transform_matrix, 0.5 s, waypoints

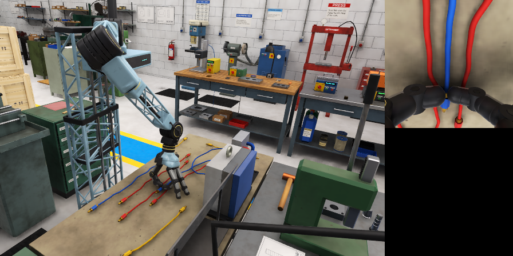R 500 -276 10, 1 -33 -94, 98 -17 7, 1, tips 0 -17 156, 30 112 167, 0 8 161, -30 104 171. Base. Camera 925 -1160 746, -29 87 -40, 94 34 5
matrix: 0.187 0.982 0.014 0.500 0.929 -0.172 -0.327 -0.276 -0.319 0.074 -0.945 0.010; gripper: 0.001; thumb: 0.000 -0.017 0.156; index: 0.030 0.112 0.167; middle: 0.000 0.008 0.161; ring: -0.030 0.104 0.171
base: 0.000 0.000 0.000

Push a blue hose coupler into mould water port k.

matrix: -0.051 0.991 0.122 0.502 0.949 0.086 -0.302 -0.274 -0.310 0.100 -0.945 0.082; gripper: 0.000; thumb: 0.000 -0.009 0.153; index: 0.030 0.109 0.170; middle: 0.000 -0.008 0.151; ring: -0.030 0.095 0.176
